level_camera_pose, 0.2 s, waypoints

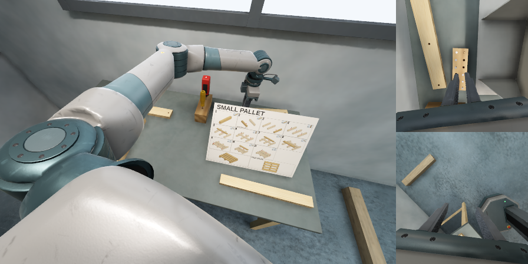R 654 451 -108, 0 100 0, -88 0 -48, 76. L 239 583 569, -1 100 0, -8 0 -100, 16. Base. Head 37 54. Camera 729, 0 81 59, 100 0 0
R663613223500600500412500452076 L560646392499600500492500400016 B500500500 E500500

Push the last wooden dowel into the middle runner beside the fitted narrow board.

R663613223499600500413500451076 L572657388500600501480501402016 E498500
